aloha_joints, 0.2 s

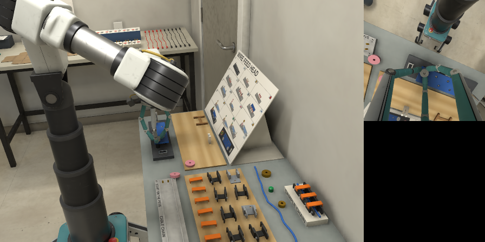R joints 64 32 -109 132 51 -82 23, 314 -25 55, 0 0 -100, 12 99 0, 17, tips 0 -14 198, 13 5 198, -13 10 199. Torso joints 486. Camera 279 -1098 715, 11 87 -49, 99 -15 -5
[1.121, 0.564, -1.910, 2.300, 0.896, -1.432, 0.405, 0.09, 0.000, -0.014, 0.198, 0.013, 0.005, 0.198, -0.013, 0.010, 0.199, 0.486]

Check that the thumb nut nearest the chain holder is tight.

[1.116, 0.565, -1.903, 2.298, 0.897, -1.435, 0.426, 0.14, 0.000, 0.010, 0.190, -0.022, -0.001, 0.183, 0.014, -0.018, 0.183, 0.486]
